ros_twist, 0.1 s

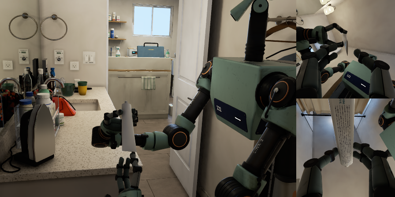R 498 -8 285, -30 74 60, -95 -20 -23, 29, tips 0 -23 145, 12 23 146, -12 23 146. L 506 104 172, -6 -66 75, -29 73 62, 38, tips 0 28 145, 12 -27 146, -12 -27 146. Camera 653 908 551, -23 -95 -22, -97 23 4

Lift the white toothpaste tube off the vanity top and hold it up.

right_twist: {linear: {x: 0.000, y: 0.000, z: 0.000}, angular: {x: 0.00, y: 0.00, z: 0.00}}
right_gripper: {position: 0.015}
right_thumb: {thumb_x: 0.000, thumb_y: 0.000, thumb_z: 0.000}
right_index: {index_x: 0.000, index_y: 0.000, index_z: 0.000}
right_middle: {middle_x: 0.000, middle_y: 0.000, middle_z: 0.000}
left_twist: {linear: {x: 0.000, y: 0.000, z: 0.000}, angular: {x: 0.00, y: 0.00, z: 0.00}}
left_gripper: {position: 0.038}
left_thumb: {thumb_x: 0.000, thumb_y: 0.000, thumb_z: 0.000}
left_index: {index_x: 0.000, index_y: 0.000, index_z: 0.000}
left_middle: {middle_x: 0.000, middle_y: 0.000, middle_z: 0.000}
